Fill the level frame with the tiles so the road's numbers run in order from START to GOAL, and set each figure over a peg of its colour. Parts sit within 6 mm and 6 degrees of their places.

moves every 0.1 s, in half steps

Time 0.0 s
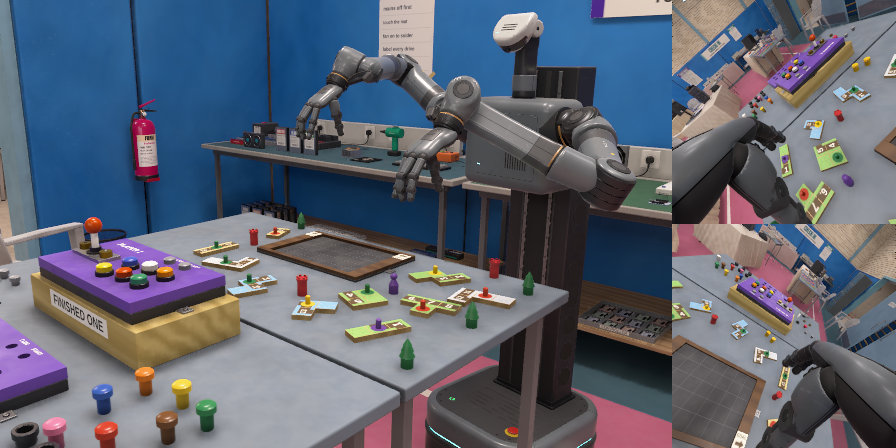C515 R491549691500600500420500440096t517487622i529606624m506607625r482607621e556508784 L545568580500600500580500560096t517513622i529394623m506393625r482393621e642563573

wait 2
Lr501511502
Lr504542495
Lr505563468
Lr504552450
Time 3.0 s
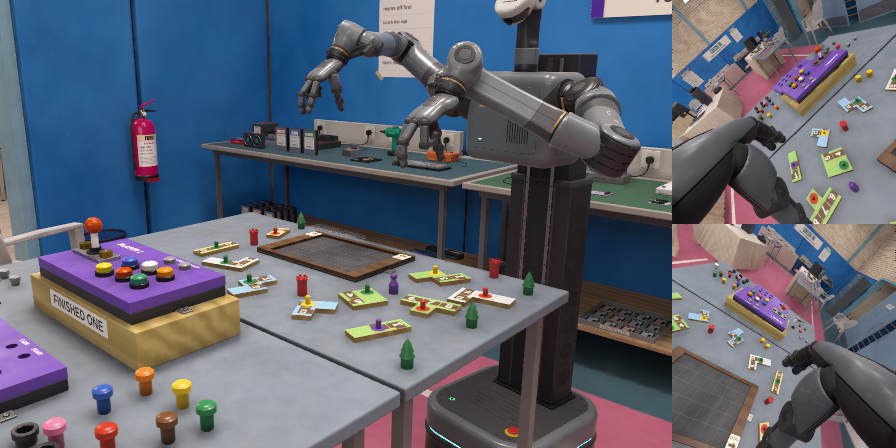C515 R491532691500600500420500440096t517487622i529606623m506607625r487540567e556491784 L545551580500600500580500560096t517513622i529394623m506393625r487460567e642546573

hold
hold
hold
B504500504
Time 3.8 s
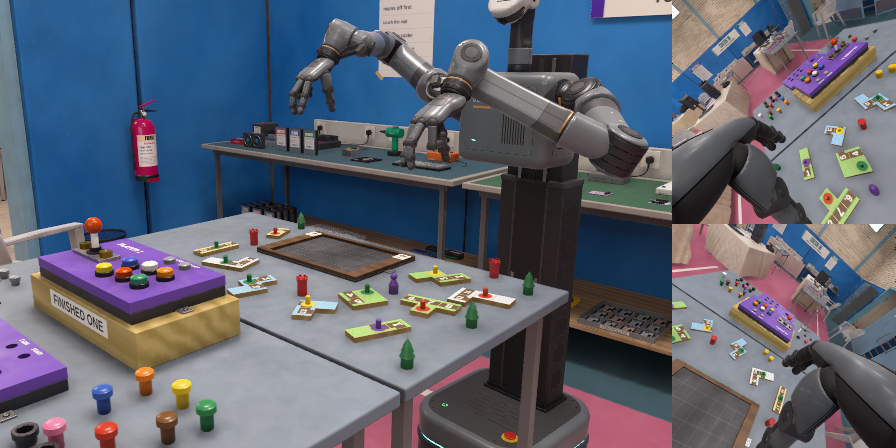C515 R483532671500600499426499433096t517487622i529606623m506607625r487540567e539491768 L547550565500600499574500567096t517513622i529394623m506393625r487460567e644546566

R497502488 L500506490 B548502552
L506498501 B539502541
B525501525
L505490513
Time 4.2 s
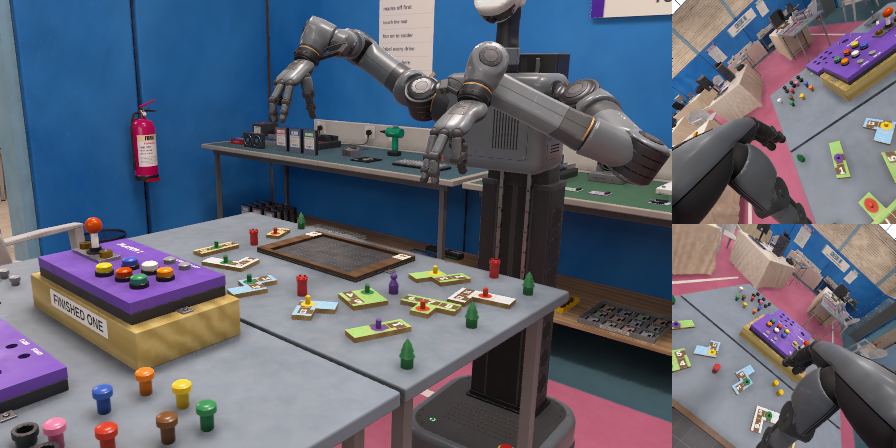C515 R475533638500600501435501424096t517487622i529606623m506607625r487540567e517491743 L552552541501600500565499576096t517513622i529394623m506393625r487460567e649546557

R503496514 L501492512
hold
hold
hold
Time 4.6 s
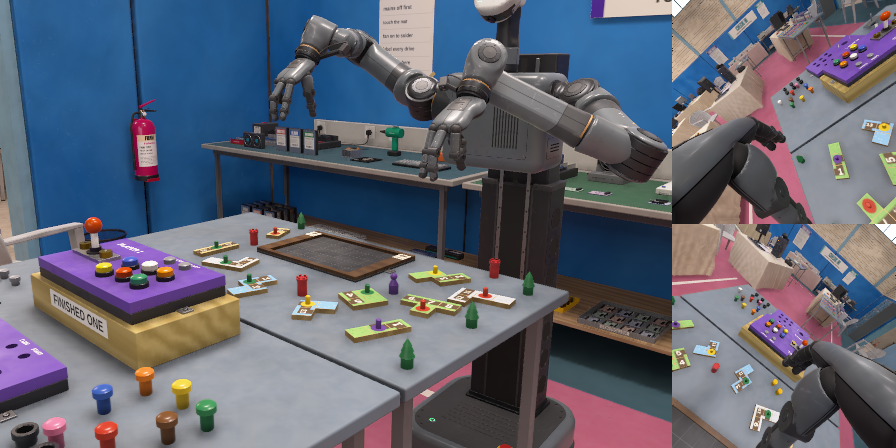C515 R475532640500600500435500424096t517487622i529606623m506607625r487540567e518491744 L551550543500600499565500576096t517513622i529394623m506393625r487460567e647546557

hold
hold
hold
hold
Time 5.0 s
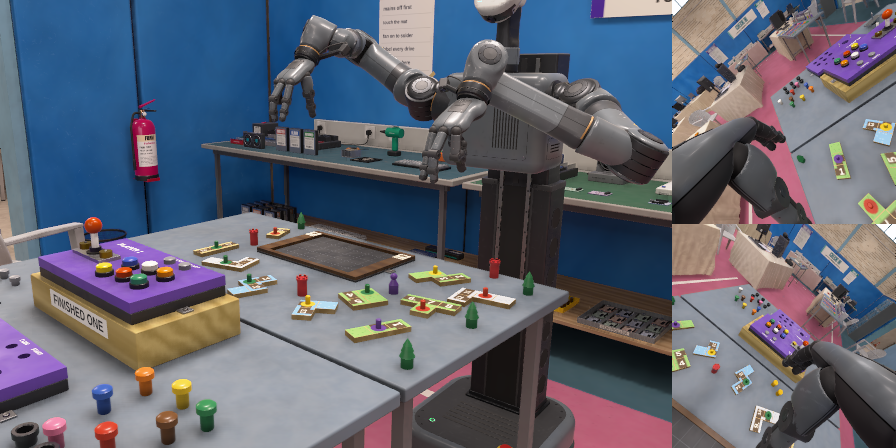C515 R475532639500600500435500424096t517487622i529606623m506607625r487540567e518491744 L551551542501600500565500576096t517513622i529394623m506393625r487460567e647546556

hold
L492514508500496500500t500496501i500503501m500504500
L484530518500492500500t500491502i499509501m500509500
L472546533498488500500t500489501i499511501m500512500
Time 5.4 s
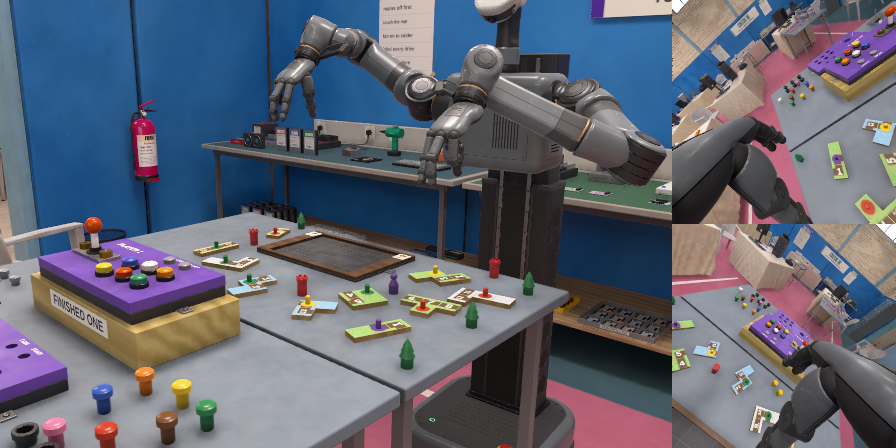C515 R475532638500600500435500424096t517487622i529606623m506607625r487540567e518491744 L550554544501600500562500578095t517509623i529398625m506397625r487460567e646548557

L461560546498484500500t500488501i499512500m500512500
L456568551498482502500t500488500i499511500m500512500
L456572549498480502500t500488500i499512500m500512500
L456574549498480500500t500488500i499512500m500512500
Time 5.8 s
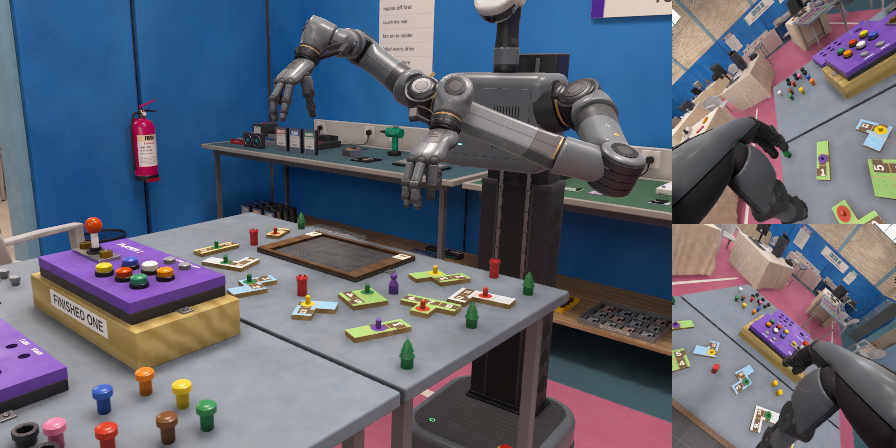C515 R475532639500600500435500424096t517487622i529606623m506607625r487540567e518491744 L541568554500600498551502586065t517494624i527413625m506413625r487460567e637554560

L454572551498480500500t500488500i499511500m500512500
L456572553498480500500t500490500i499512500m500512500
L456574551498480502500t500491500i499512500m500512500
L456576551498480502500t500491500i499511500m500512500e450524532
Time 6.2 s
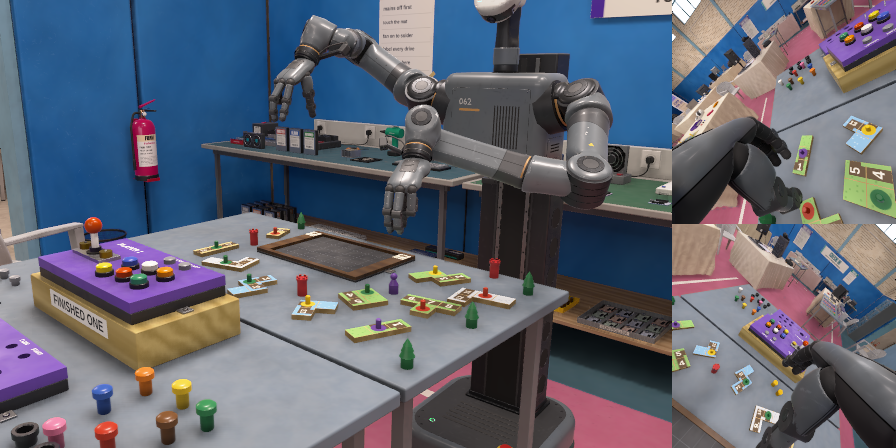C515 R475532639500600500435500424096t517487622i529606623m506607625r487540567e518491744 L531584566499600497537503593037t517481624i526428625m506427625r487460567e626561566

L457576548498482500500t500491500i499506500m500505500
L459576546498482500500t500498500i500501500m500501500
L463578545498482500500t500493498i500506498m500505498r500500499
L468578540498486500500t500499500i500502500m500503500r500500499
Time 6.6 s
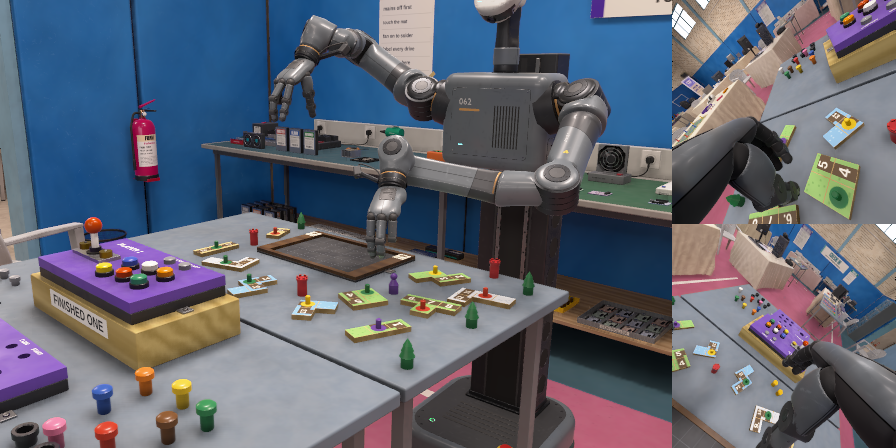C515 R475532639500600500435500424096t517487622i529606623m506607625r487540567e518491744 L522602576500600495524505597024t517474624i525435625m506434624r487460567e614567575

L472574533498488502500t500496499i500502499m500502499
L484558520t501489498i500505499m500504499r500500498
L494540510500496500500t500499500i500499500m500500501r500500501e492506512
L498518502t500494499i500502500m500503500r500500499
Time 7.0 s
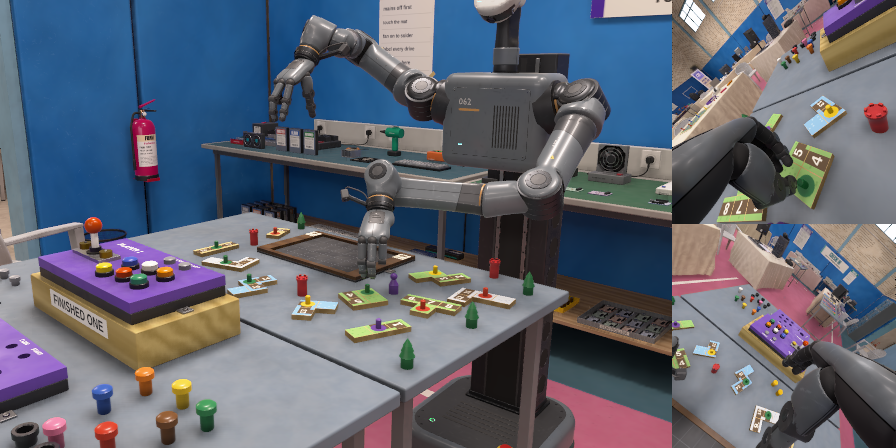C515 R475532639500600500435500424096t517487622i529606623m506607625r487540567e518491744 L518615581500600494518506598011t518466622i525439623m506438624r487460565e610570582

Lt499505501i500496501m500497501r500500501
hold
L500500500r500500501
L500502500t500502501
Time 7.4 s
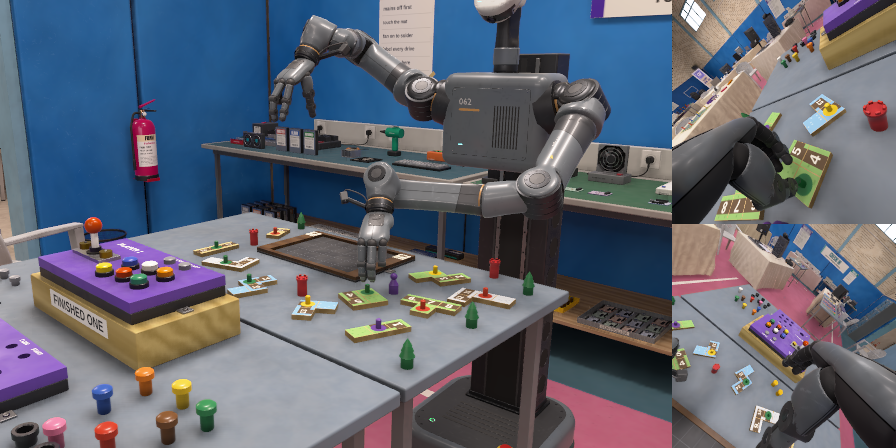C515 R475532639500600500435500424096t517487622i529606623m506607625r487540567e518491744 L518615581500600494518506598018t517470623i525436624m506436625r487460566e610570582

L502510502
L505520503
L504526501
L502528500t500496500i500502500m500503500
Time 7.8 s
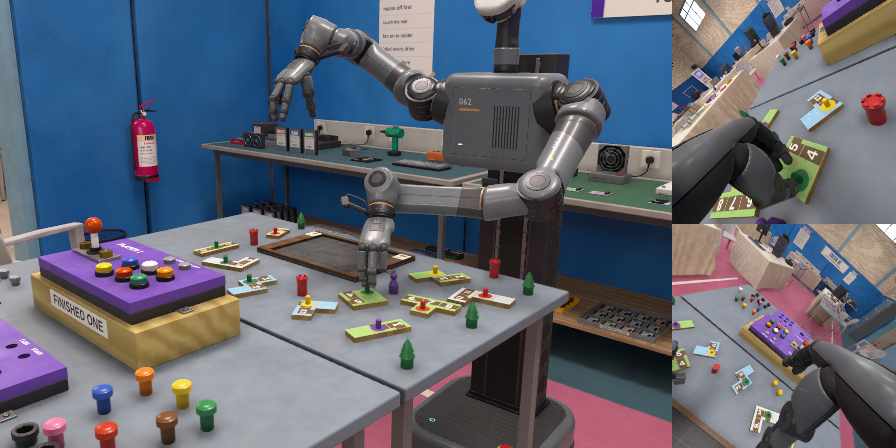C515 R475532639500600500435500424096t517487622i529606623m506607625r487540567e518491744 L518619581500600494518506598019t517471624i525436624m506435625r487460566e610571582

L502524500t500494500i500504500m500505500
L500516502t500494500i500504500m500505500
Lt500495500i500505500m500505500
Lt500495500i500505500m500505500
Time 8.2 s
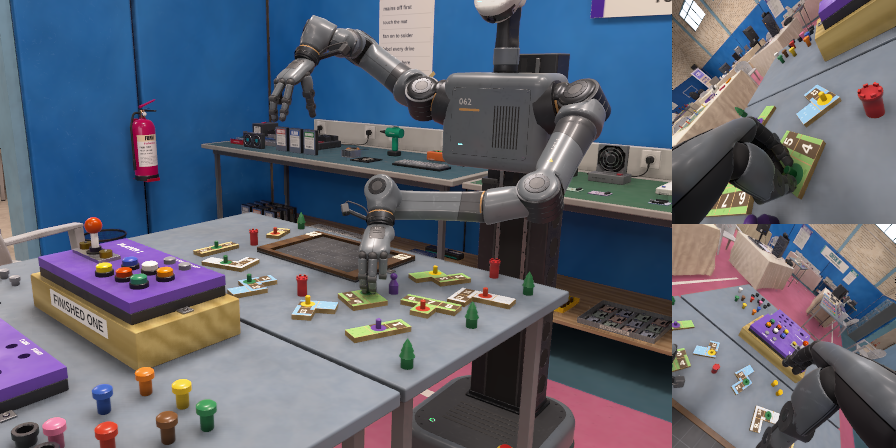C515 R475532639500600500435500424096t517487622i529606623m506607625r487540567e518491744 L518622582500600494518506598009t516465624i525440625m506441625r487460566e611572583

L502502498t500495500i500505500m500505500
Lt500499500i500500499m500505500
Lt501497499i500502499m500501500
Lt502487496i499507498m500504498r500500499
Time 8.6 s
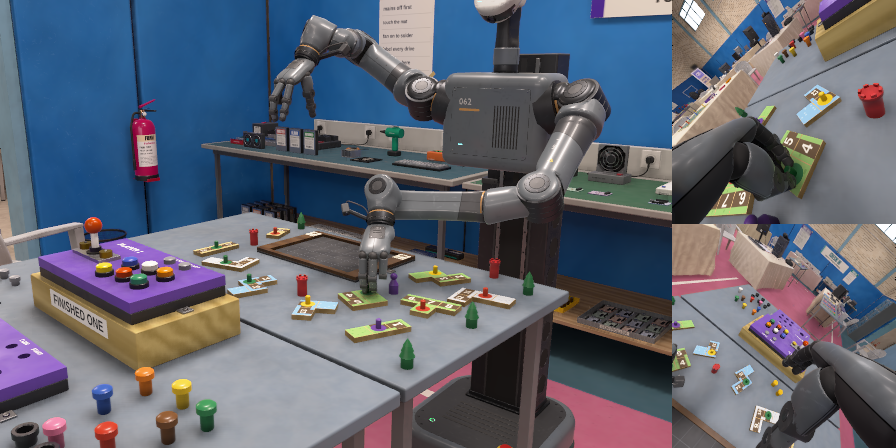C515 R475532639500600500435500424096t517487622i529606623m506607625r487540567e518491744 L518622582499600494518506598004t516464624i525440625m506446625r487460566e611572583

L500498498t503478491i499512496m500507495r500500497
L500482500500502500500t504472488i499516494m500511494
L499460504500504500500i499517493m500508495r500500497
L498442521498514500500t505477490i498518493m500506497r500500497e502484483
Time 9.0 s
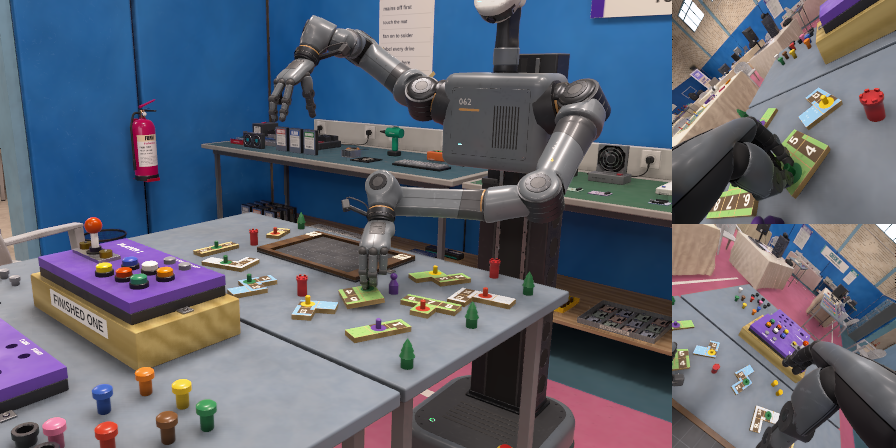C515 R475532639500600500435500424096t517487622i529606623m506607625r487540567e518491744 L518618582500600494519506598000t515459623i525440625m506451621r487460563e611572582

L498436539498526500500t505480492i499517494m500504498e503482479
L499452549498534500500t505483494i499515495m500502499r500500497e507488484
L498472554498536502500t505481492i499517494m500504498r500500497e508492488
L498488554498536502500t505478490i498518493m500505497
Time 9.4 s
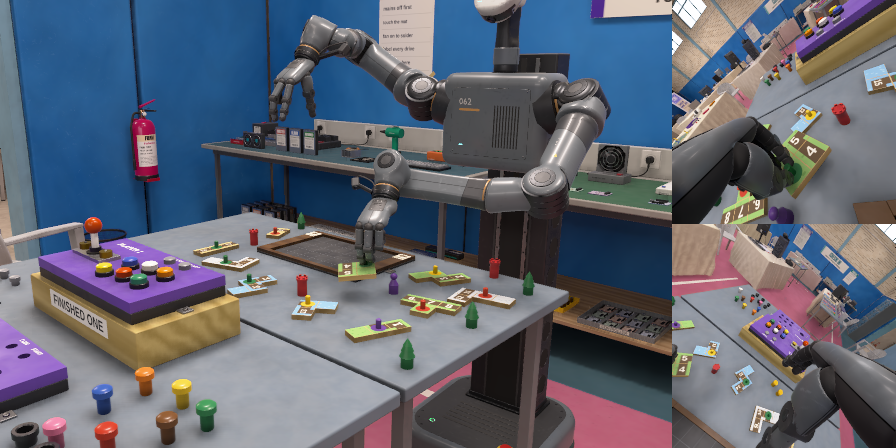C515 R475532639500600500435500424096t517487622i529606623m506607625r487540567e518491744 L518609590498600493538507592000t515459623i525440626m506451622r487460560e612569579

L498496554498536500500t505477489i498519492r500499498
L498500554498536500500t506476490i498520492m500506497r500499498
L498500554498538502500t506477490
L500500553500538502500t506480492i498518493m500505498r500499499
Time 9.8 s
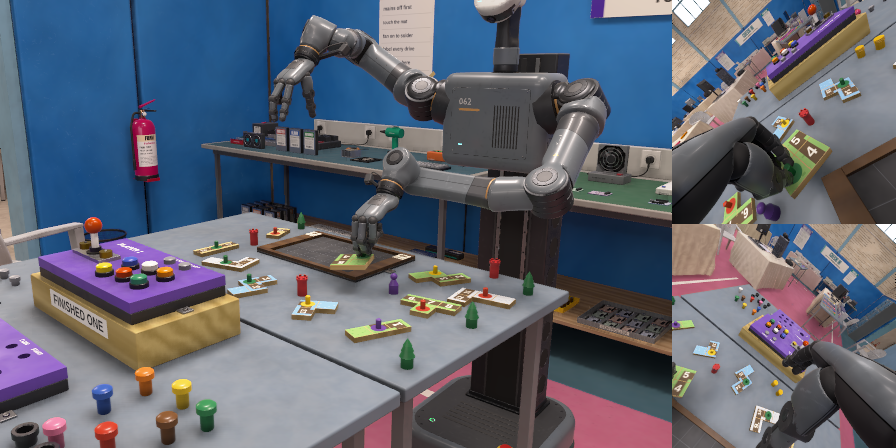C515 R475532639500600500435500424096t517487622i529606623m506607625r487540567e518491744 L517608604494600493565509576000t515459623i525440626m506451621r487459557e613568577

L500500553500536502500t505487496i499515495m500501500r500499499e504492491
L498498554500536502500t504491497i499513496m500499500r500499499e500488490
L498500554498538502500t504489497m500500499r500499499
L498502554498538502500t504488496m500501500
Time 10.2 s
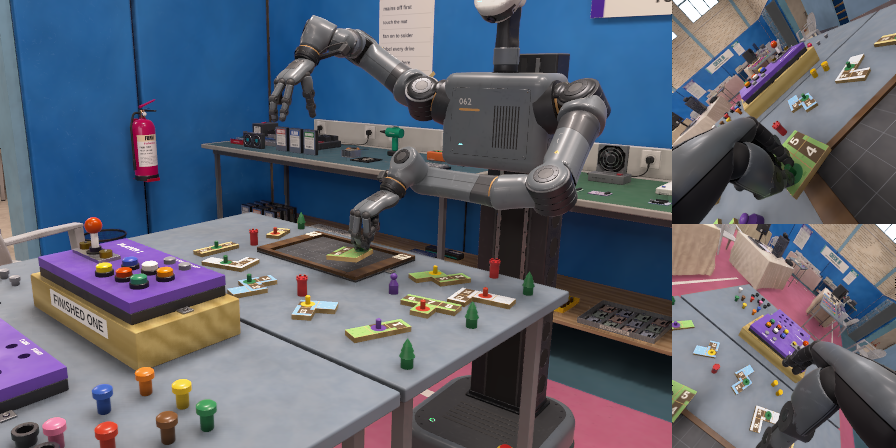C515 R475532639500600500435500424096t517487622i529606623m506607625r487540567e518491744 L517608615491599494583510554000t516460624i525440626m506451622r486457556e614567576

L498504554500536502500t504489496m500501500
L497508550500534502500t504488496
L498514548501532504500t504489497
L500520535501524504500t504488496
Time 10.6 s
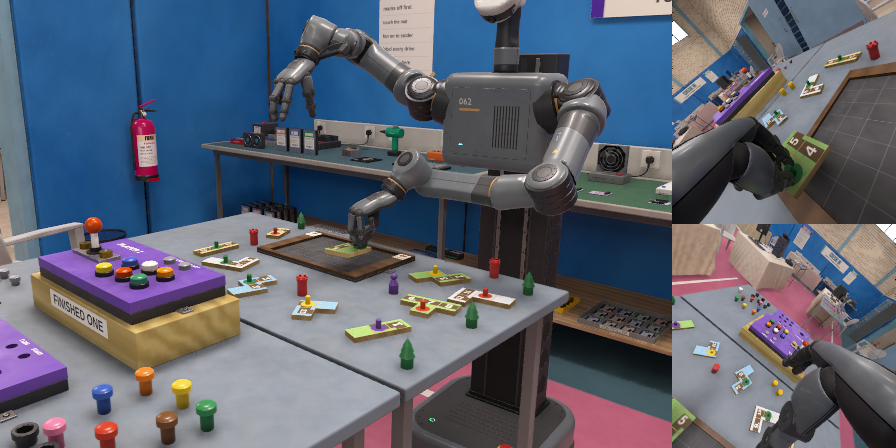C515 R475532639500600500435500424096t517487622i529606623m506607625r487540567e518491744 L516610627488599496594512531000t516461624i525441626m506451622r486457556e613566576

L500524518500514502500t504489497i499512496
L500514508502506500500t504489496
L500504502
L500500500
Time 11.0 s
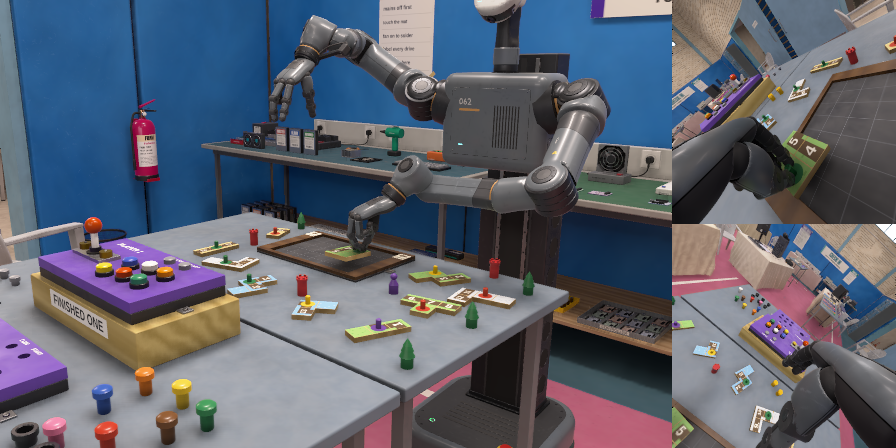C515 R475532639500600500435500424096t517487622i529606623m506607625r487540567e518491744 L516613630488599498596512524000t516461624i525441626m506451622r486457556e614567576

hold
hold
L500502498502496502500
L502506498504492501500e502502502
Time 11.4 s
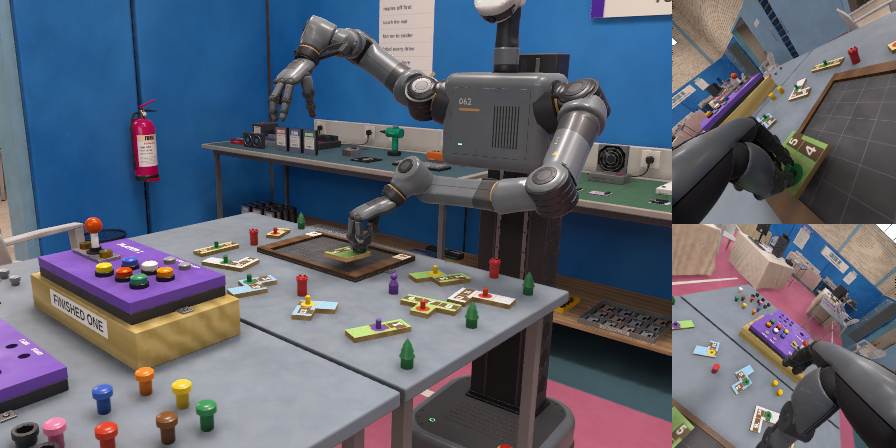C515 R475532639500600500435500424096t517487622i529606623m506607625r487540567e518491744 L516614629488599499596512527000t516461624i525441626m506451622r486457556e614567576

L502510498505490503500
L500512498505490503500
L500516498504490501500
L500518498502492502500
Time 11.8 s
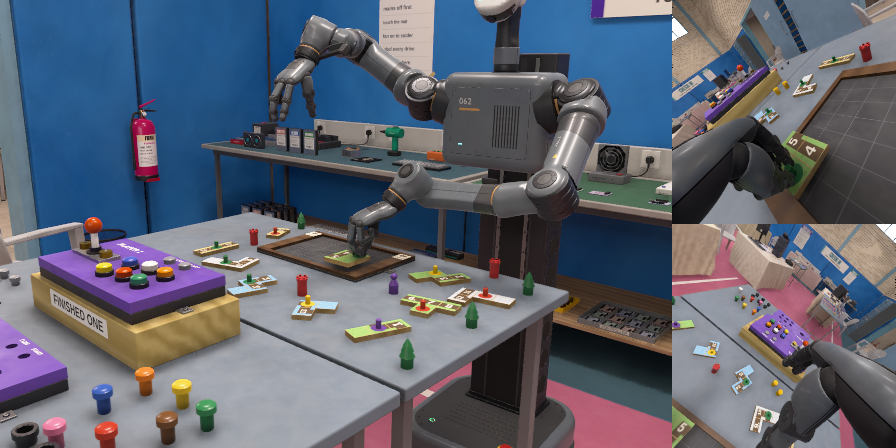C515 R475532639500600500435500424096t517487622i529606623m506607625r487540567e518491744 L516616629486599501593513533000t516461624i525441626m506451622r486457556e615569577

L500518500
L500514500
L500512500
L502512500
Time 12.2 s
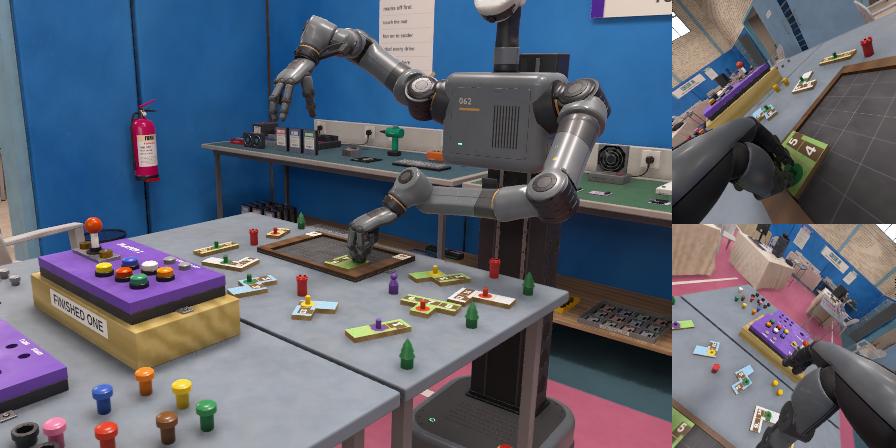C515 R475532639500600500435500424096t517487622i529606623m506607625r487540567e518491744 L516620629486599501593513535000t516461624i525441626m506451622r486457556e616571579

L501508496
L500504492t502492498i499509497
Lt501497499i500503499
Lt500501500i500499500m500499500
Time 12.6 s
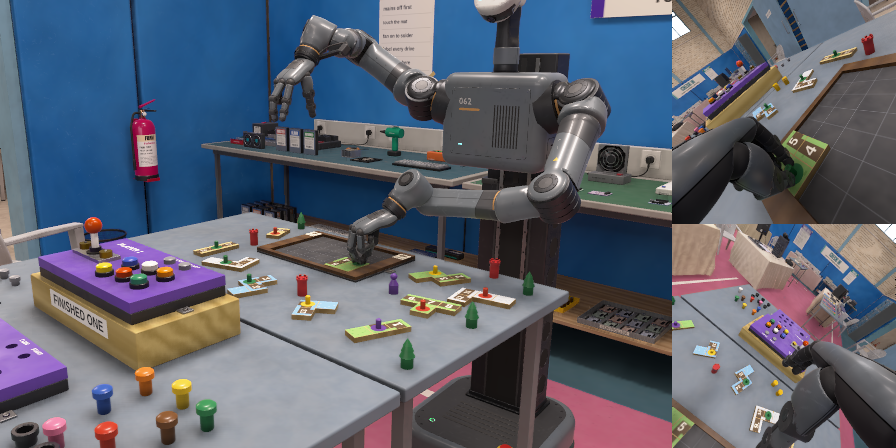C515 R475532639500600500435500424096t517487622i529606623m506607625r487540567e518491744 L516621628486599501593513535000t516462624i525440626m506451622r486457556e616571578

L500502500t500501500i500499500m500498500
Lt500502500i500498500m500497500
Lt500502500i500498500m500497500
Lt500506500i500495500m500493501r500501502
Lt501508500i500498499m500491502r500501505
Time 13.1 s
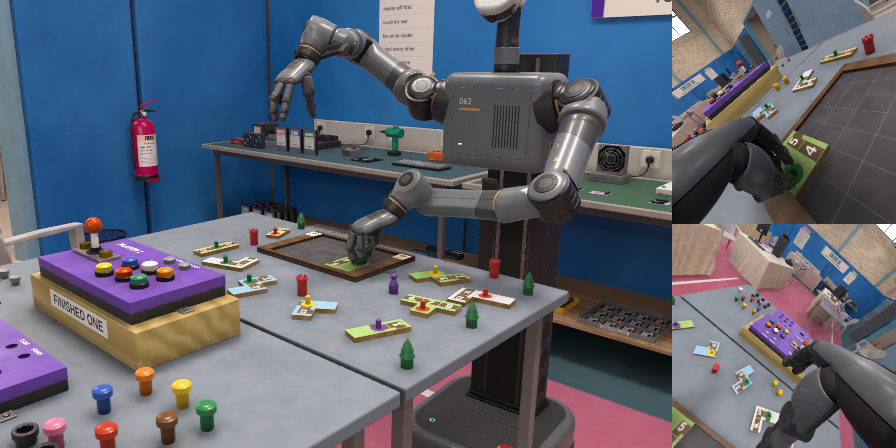C515 R475532639500600500435500424096t517487622i529606623m506607625r487540567e518491744 L516621628486599501593513535005t516463623i525437626m506447622r486457556e616571578

Lt501509500m500492502r500501506
Lt501508500i500501499m500495501r500501505
L502492500t500509501i500499500m500495501r500501505
L502474500t500508501i500499500r500501504
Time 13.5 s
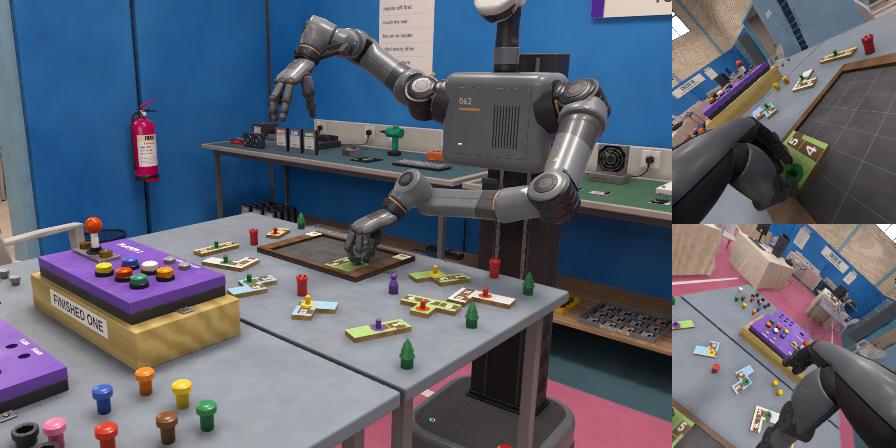C515 R475532639500600500435500424096t517487622i529606623m506607625r487540567e518491744 L516621628486599501593513535016t517470623i525436625m506439624r487459562e616571578

L500458490t500502501r500501503e496480482
L502450471500502500500t500497500
L502458446500506498500r500500501
L505478419500510498500
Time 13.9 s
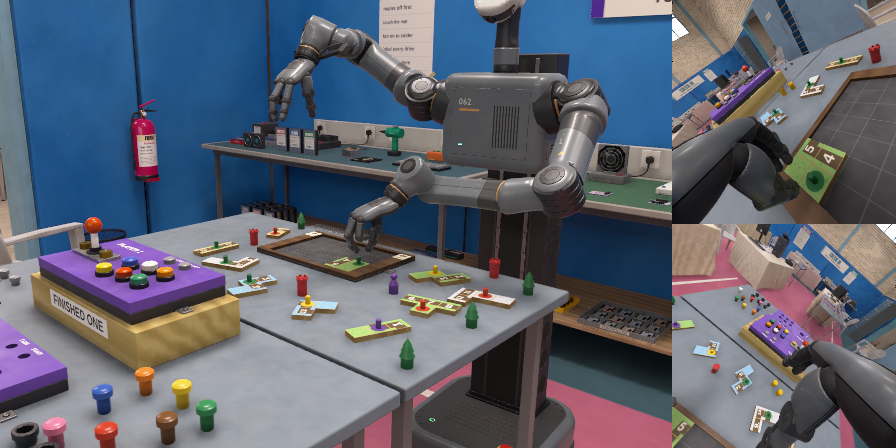C515 R475532639500600500435500424096t517487622i529606623m506607625r487540567e518491744 L516612624486599501593513533021t517473624i525435625m506436625r487460566e618566573

L507492402500510498500
L506498398499510496500e544460457
L506498396497510497500e539456463
L506498396498510498500e538456467
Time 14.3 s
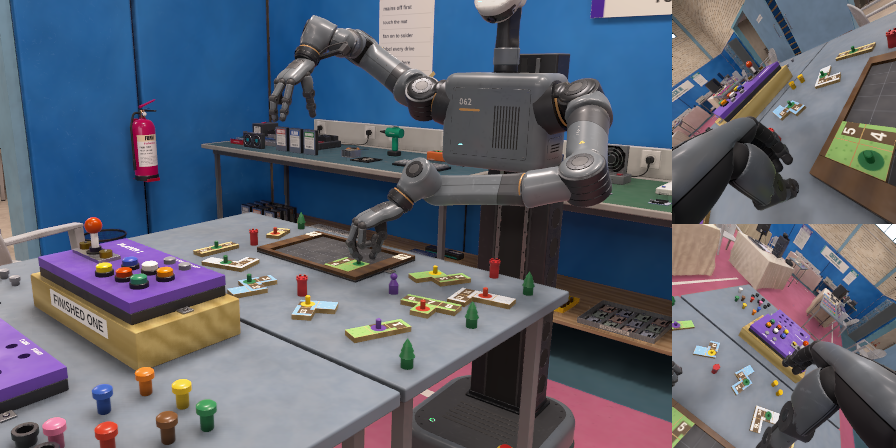C515 R475532639500600500435500424096t517487622i529606623m506607625r487540567e518491744 L517610600489599501596510525020t517472624i525435625m506436625r487460566e627558564

L506500398500510498500
L506500398500510498500
L506498396498512498500
L506498396497512497500
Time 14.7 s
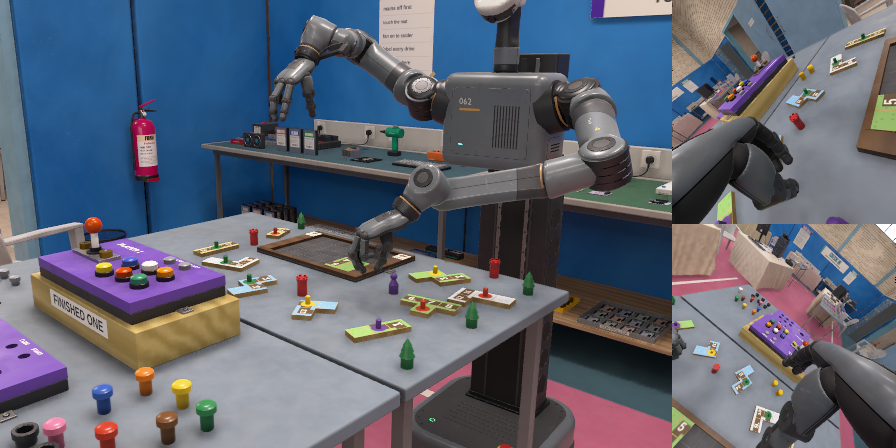C515 R475532639500600500435500424096t517487622i529606623m506607625r487540567e518491744 L519611577490600501598509517020t517472624i525435625m506436625r487460566e634549558

L504498399497510497500
L505498401498510498500
L507502400498510498500
L507504400500510498500e486456493
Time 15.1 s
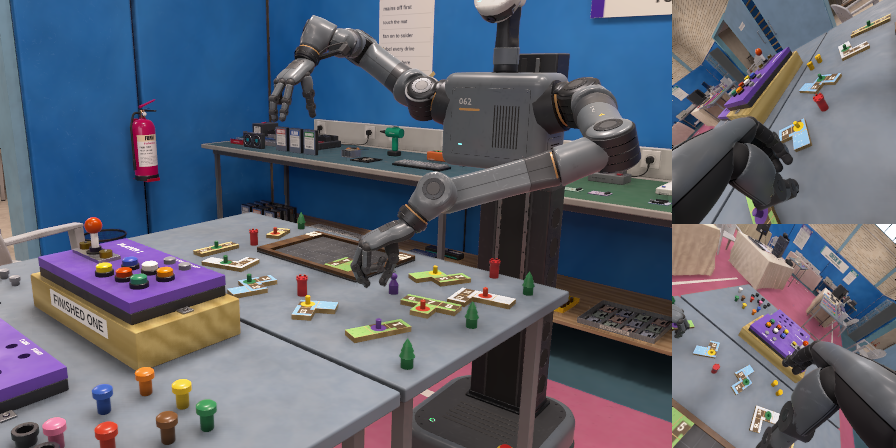C515 R475532639500600500435500424096t517487622i529606623m506607625r487540567e518491744 L520611555492600500599508509020t517472624i525435625m506436625r487460566e635540556

L507506400499510496500
L505510405497510497500
L504520425498508498500t500499500
L502524454
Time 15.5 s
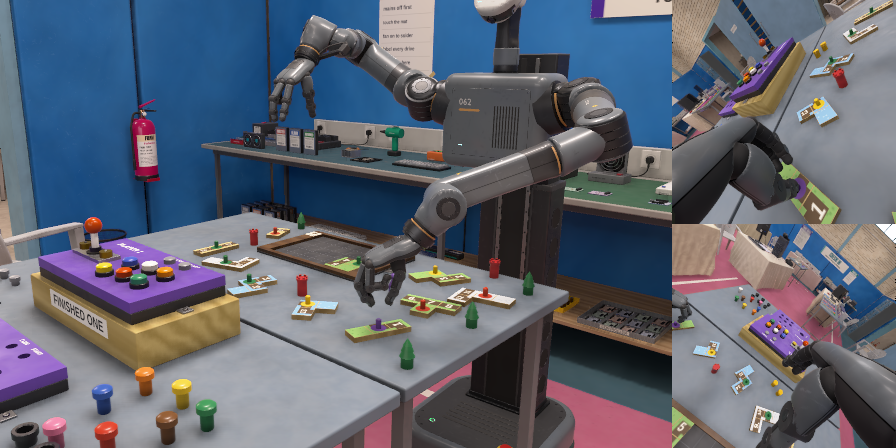C515 R475532639500600500435500424096t517487622i529606623m506607625r487540567e518491744 L521613536494600500600506502020t517472624i525435625m506436625r487460566e629536556

L503520477500502498500
L502510491
hold
hold
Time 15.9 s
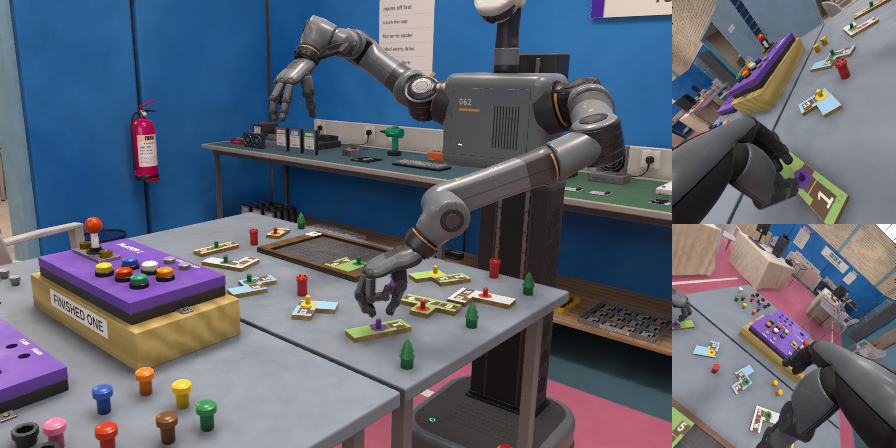C515 R475532639500600500435500424096t517487622i529606623m506607625r487540567e518491744 L522616531495600500600505501019t517471624i525435625m506436625r487460566e628538557

hold
L496510501
L493520504
L495526503
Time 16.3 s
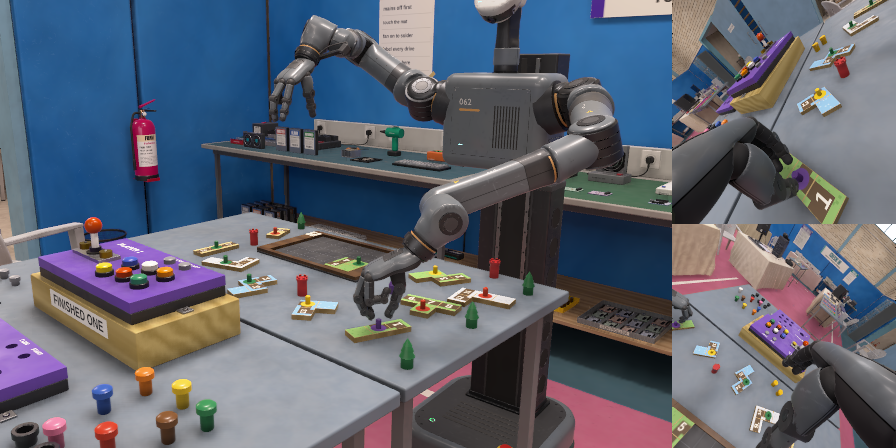C515 R475532639500600500435500424096t517487622i529606623m506607625r487540567e518491744 L521618532495600500600505501019t517471624i525435625m506436625r487460566e626540558

L498526500498500502500t499497500i500504500m500503500
L500524500t499495500i499506500m500505500
L502516500500500500500i499506500m500505500
L500506500t500495500i499507500m500505500
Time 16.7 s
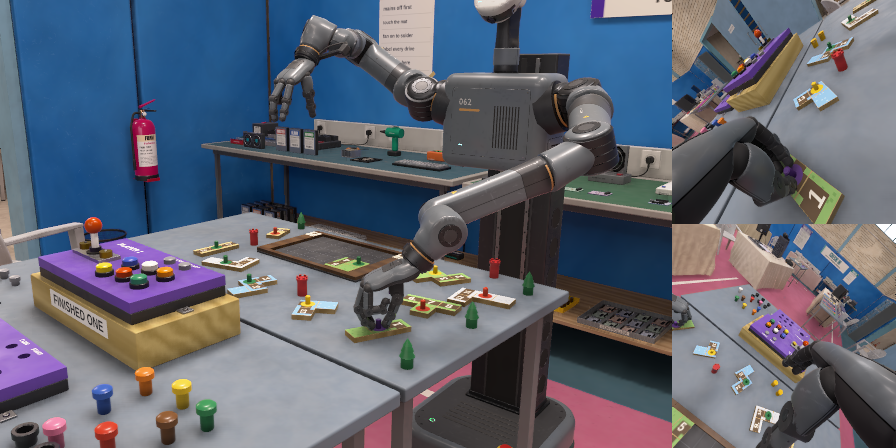C515 R475532639500600500435500424096t517487622i529606623m506607625r487540567e518491744 L520623532494600499600506501011t516467624i525440625m506440625r487460566e625543559

L500504500t500495500i499507500m500505500
Lt500495500i500502499m500505500
Lt501500500m500505500
Lt501493498i499507498m500502499
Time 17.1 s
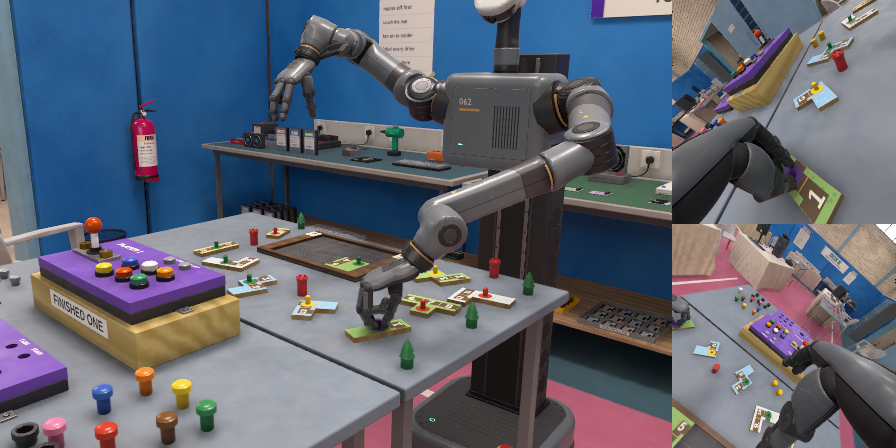C515 R475532639500600500435500424096t517487622i529606623m506607625r487540567e518491744 L520623532494600499600506501005t516466624i524442625m506446625r487460566e625543559

Lt502483494i499513496m500505496r500500498
L500500500t503474489i499518494m500509494r500500497
L500482500t504472488i498518493m500509495
L500458502i498519492r500500497
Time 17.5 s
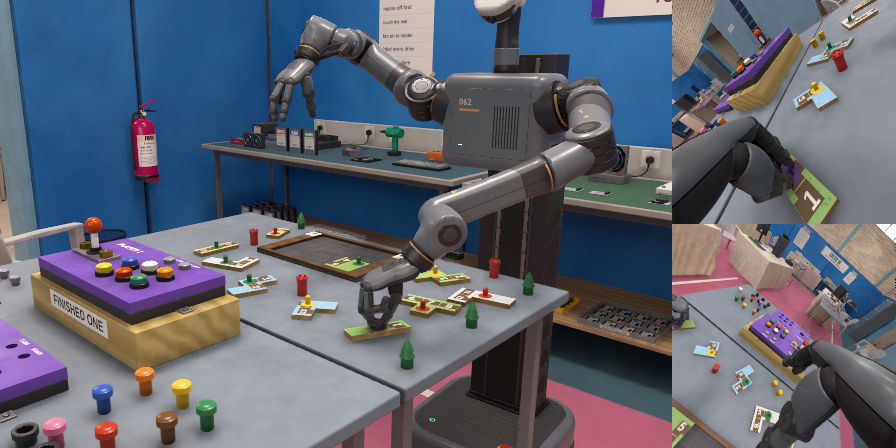C515 R475532639500600500435500424096t517487622i529606623m506607625r487540567e518491744 L521623532495600499600505501000t514462623i524443626m506452621r487459564e626542558

L501428514t506483494i499517493m500501500r500500497e521452485
L503412532500498500500t505491497i499513495m500498501
L504414554500494500500t505488497i499515495m500499501r500500497
L507430576502490498500t505485495i499516494m500501500
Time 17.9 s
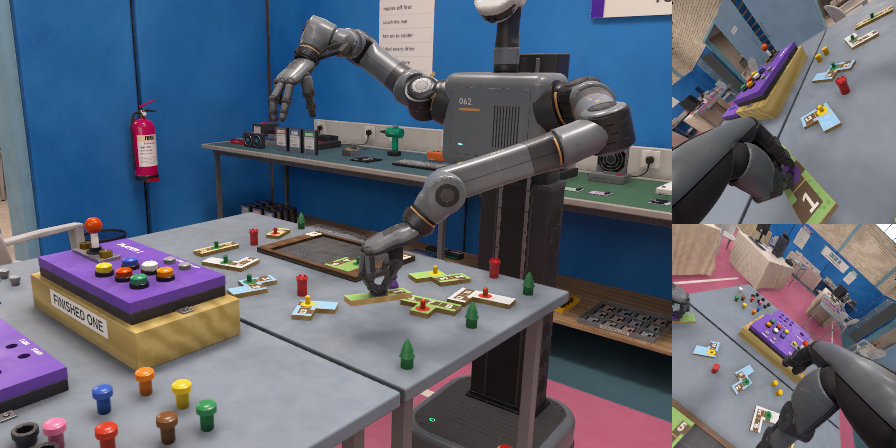C515 R475532639500600500435500424096t517487622i529606623m506607625r487540567e518491744 L521605538494600499600506503000t514462623i524443626m506451621r487459561e632531555

L508452592502490500500t506482493i499517493m500502498r500499497
L508472603502488500500t506479492i498518493m500504498
L507488607502488500500t507477490i498519492m500504498r500499498
L507496607502488500500t507476490i498520492m500504498r500499498
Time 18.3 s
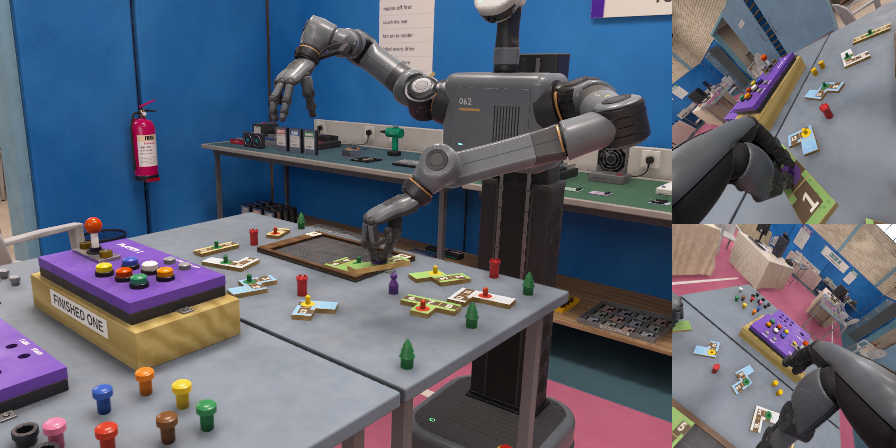C515 R475532639500600500435500424096t517487622i529606623m506607625r487540567e518491744 L523598560495600499599505512000t514461623i524443626m506452621r487458558e637530554

L507500607502488500500t507475489i498522491m500505497
L508500609502488500500r500499499
L508500609502488500500e475526508
L508500609502488500500e465522510
